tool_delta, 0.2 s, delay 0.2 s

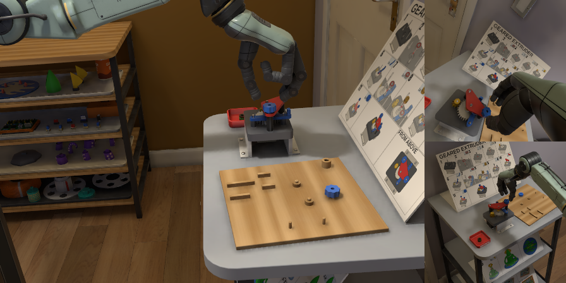R 88 335 862, 0 100 0, 100 0 -8, 34, tips 19 29 148, 30 83 150, 8 83 150, -13 49 79. Camera 483, -3 45 89, 100 7 0

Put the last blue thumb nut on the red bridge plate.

R463524523500500471501t500500500i500501500r500500500
